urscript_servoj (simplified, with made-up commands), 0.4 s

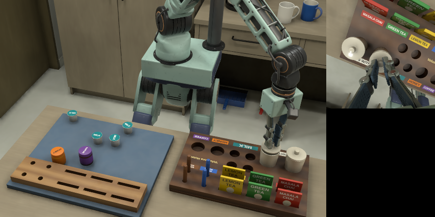R joints -38 35 15 90 -10 56 17, 384 410 119, 0 1 -100, 64 -77 -1, 14. Torso joints 338. Base. Camera 1372 365 965, -76 -23 -61, -29 96 0
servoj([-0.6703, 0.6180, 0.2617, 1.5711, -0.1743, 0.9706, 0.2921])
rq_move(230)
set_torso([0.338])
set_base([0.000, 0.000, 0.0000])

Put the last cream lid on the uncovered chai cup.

servoj([-0.6820, 0.6259, 0.2532, 1.5856, -0.1883, 0.9461, 0.3071])
rq_move(238)
